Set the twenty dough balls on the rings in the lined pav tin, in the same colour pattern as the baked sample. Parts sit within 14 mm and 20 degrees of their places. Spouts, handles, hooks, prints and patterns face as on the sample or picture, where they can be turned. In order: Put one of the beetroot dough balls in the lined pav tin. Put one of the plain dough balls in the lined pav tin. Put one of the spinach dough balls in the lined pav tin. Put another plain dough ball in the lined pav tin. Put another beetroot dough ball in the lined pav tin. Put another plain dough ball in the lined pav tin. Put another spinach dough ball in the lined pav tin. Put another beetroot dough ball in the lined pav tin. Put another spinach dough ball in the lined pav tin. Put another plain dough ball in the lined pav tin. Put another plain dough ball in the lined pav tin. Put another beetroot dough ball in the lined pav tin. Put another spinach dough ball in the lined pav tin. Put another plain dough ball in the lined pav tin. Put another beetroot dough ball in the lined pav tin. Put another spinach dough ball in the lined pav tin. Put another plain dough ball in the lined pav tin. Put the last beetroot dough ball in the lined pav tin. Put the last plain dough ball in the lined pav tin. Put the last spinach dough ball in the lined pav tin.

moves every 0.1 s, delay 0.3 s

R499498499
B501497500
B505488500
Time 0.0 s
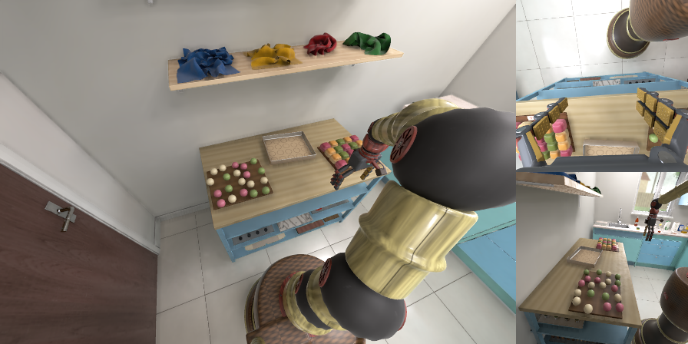C550 R601651363500600500404500470132e556533282

R501499499 B510476500
B514464500
B517455500
B520448501
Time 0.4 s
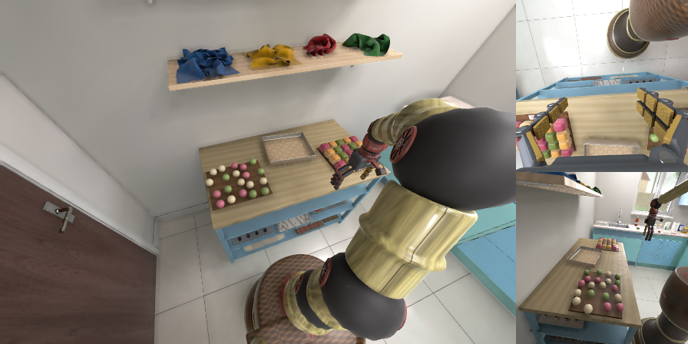C550 R601650363501600500404501470132e557532283

B522443501
B522442500
B522443500
B521446500
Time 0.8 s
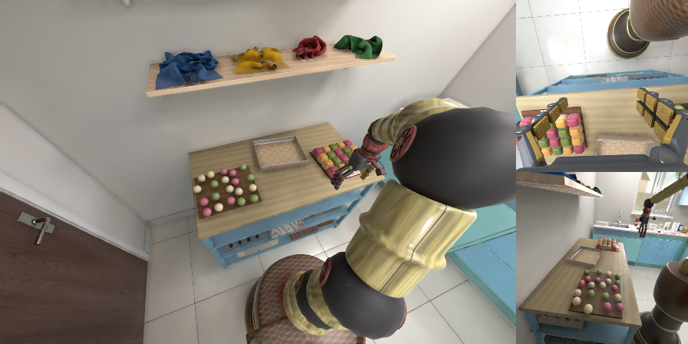C550 R601651363500600500404500470132e554533281

B518453500
B515462500
B511472500
B506483500
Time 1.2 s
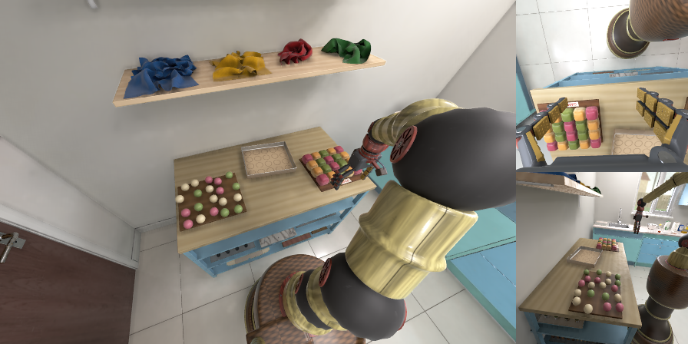C550 R601652362500600500404500470132e553533280

hold
hold
hold
hold
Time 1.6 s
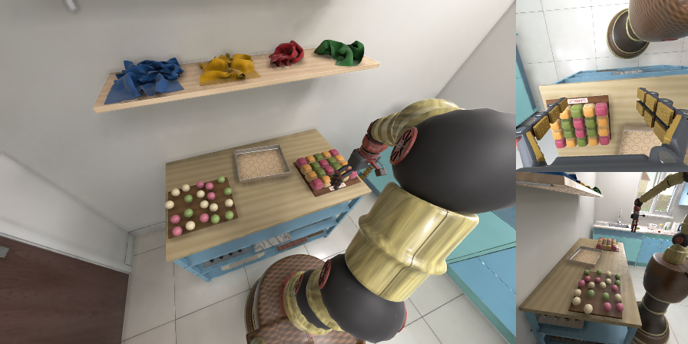C550 R600652362500600500405500470132e554532280

hold
R492500501500499500460
R481501502501498501460
R470502504501497501460
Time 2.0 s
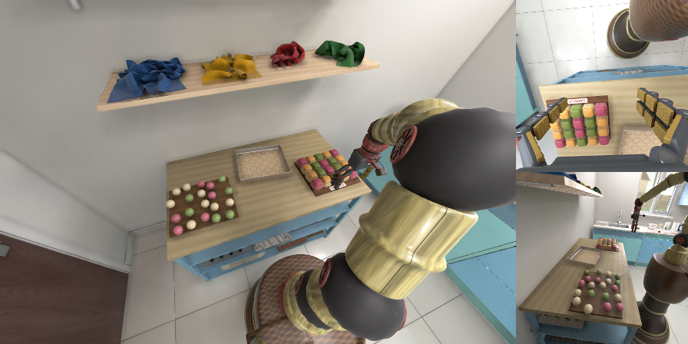C550 R601651363500600500404500470132e556532283

R461504506501496500500
R454506508501495500460
R449507510501495501460
R446508510501496501460
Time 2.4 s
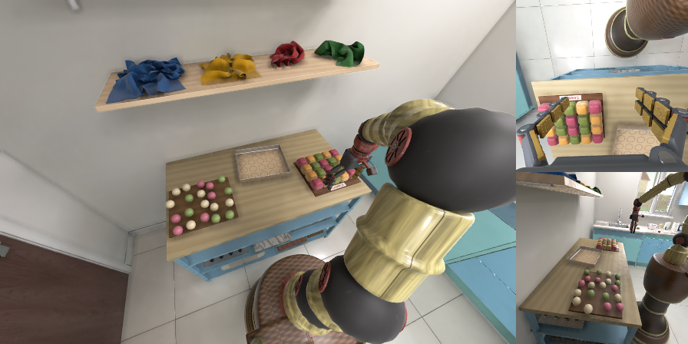C550 R591653365500600501406500467124e554532282

R445508510501496501460
R445508510501495502462
R445508510502495502500
R446508510502495502500
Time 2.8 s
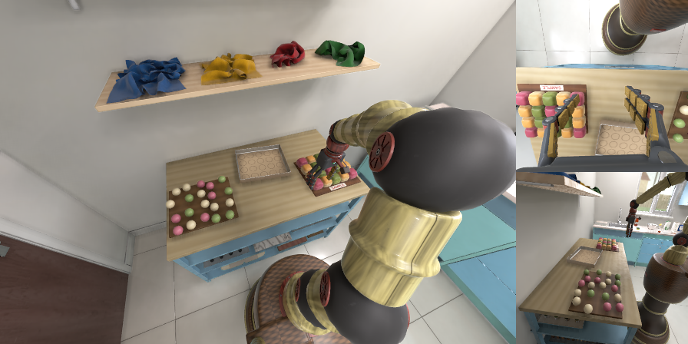C550 R569657369500600501408501461089e549532282

R446508510501495502500
R446508510501496502500
R446508510501496502500
R446508510501495502500
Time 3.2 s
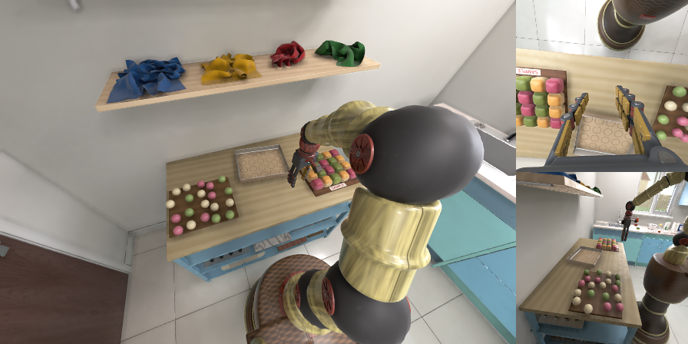C550 R546661374499600503411501454056e545533285

R446508511502495502500
R446508511502496502500
R446508510501496502500
R447507511501495502500
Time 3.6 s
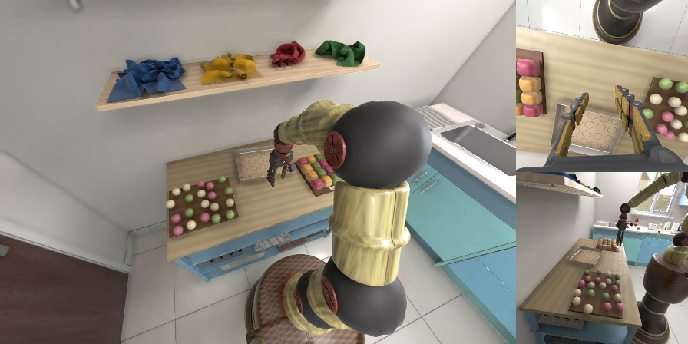C550 R522665379498600504415500448056e539535291

R447507512501495502500
R447508511501495502500
R447508511501496502500
R447508511502496502500
